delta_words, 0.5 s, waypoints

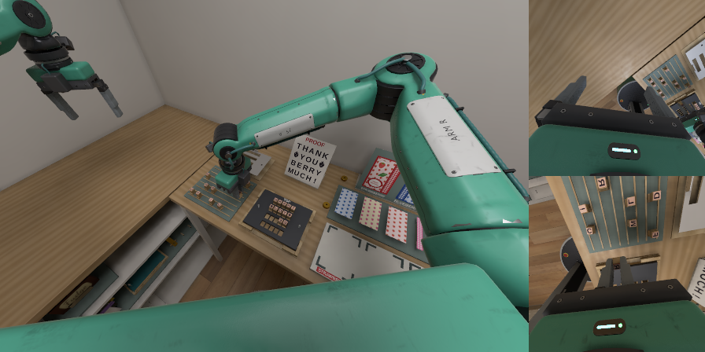R -86 479 339, 0 100 0, 50 0 87, 13. L -477 264 458, 0 100 0, 99 0 12, 110. Camera 562, 0 76 65, 100 0 0

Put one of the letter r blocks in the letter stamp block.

R right 105 down 5 near 58 tipaway 0 close 4 L right 0
